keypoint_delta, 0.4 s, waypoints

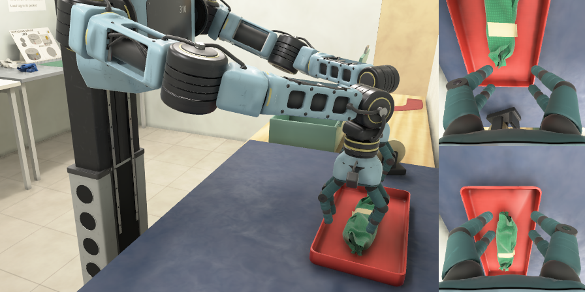R 255 395 667, 0 100 0, -91 0 42, 60, tips 19 -38 131, 19 38 131, -19 38 131, -19 -38 131. L 358 395 887, 0 100 0, -91 0 42, 60, tips 19 38 131, 19 -38 131, -19 -38 131, -19 38 131. Base. Camera 485, 0 35 94, 100 -1 0

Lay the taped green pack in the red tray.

R435461529504500498496500501t500500500i500500500m500500500r500500500 L436462530495499502503500498i500500500m500500500r500500500 B500500500
